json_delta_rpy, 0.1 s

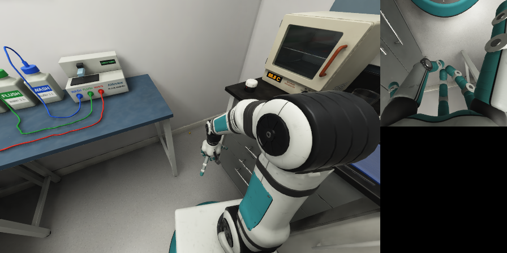R 415 5 634, 0 0 -100, 79 61 0, 7, tips 0 -11 147, 113 -37 129, 7 9 147, -7 9 147, -112 -37 130. Base. Head -8 45. Camera 22 175 1302, 70 -10 -71, -14 -99 0

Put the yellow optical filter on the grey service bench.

{"arm": {"position": {"x": 0.2, "y": -0.4, "z": -3.6}, "grip": 0.04}}
